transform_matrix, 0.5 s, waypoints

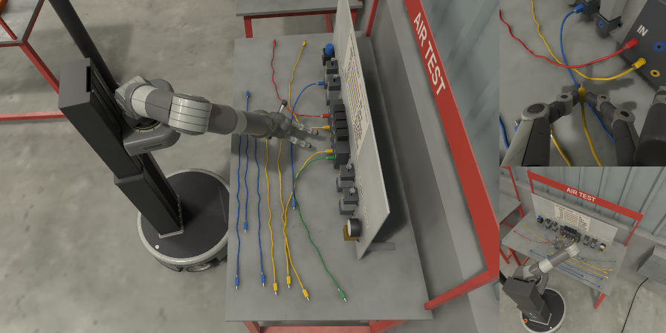R 595 -22 78, 50 42 -75, 63 -78 -1, 6, tips 0 -17 175, 30 126 156, 0 13 177, -30 126 155. Base. Camera 342 -923 1368, 3 50 -87, 97 -21 -8
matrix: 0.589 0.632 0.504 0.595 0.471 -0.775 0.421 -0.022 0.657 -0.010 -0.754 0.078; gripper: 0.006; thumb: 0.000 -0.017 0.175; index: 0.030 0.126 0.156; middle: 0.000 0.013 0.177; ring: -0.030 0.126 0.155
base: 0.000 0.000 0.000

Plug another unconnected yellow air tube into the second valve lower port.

matrix: 0.739 0.196 0.644 0.647 0.175 -0.980 0.098 -0.057 0.650 0.040 -0.759 0.119; gripper: 0.000; thumb: 0.000 0.011 0.160; middle: 0.000 -0.029 0.150; ring: -0.030 0.126 0.156
